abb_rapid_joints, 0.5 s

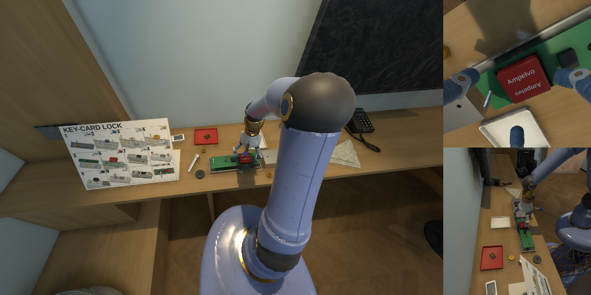R joints 11 18 7 118 -5 43 -33, 452 -39 94, 3 -3 -100, 84 54 1, 89, tips 0 -53 147, 45 26 146, -45 26 147. Torso joints 433. Camera 15 142 701, 62 -8 -78, -12 -99 0
MoveAbsJ [10.9,17.7,7.0,118.4,-5.4,42.5,-32.9], vmax, fine, tool0;
g_MoveTo 88.8;
Set_thumb [0.0,-53.1,146.6];
Set_index [45.0,26.1,146.5];
Set_middle [-45.1,26.0,146.8];
Set_torso [432.9];

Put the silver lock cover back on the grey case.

MoveAbsJ [19.9,18.6,6.1,115.0,-14.5,44.4,-61.3], vmax, fine, tool0;
g_MoveTo 109.6;
Set_thumb [0.0,-63.4,146.5];
Set_index [54.1,31.2,146.4];
Set_middle [-54.5,31.4,146.7];
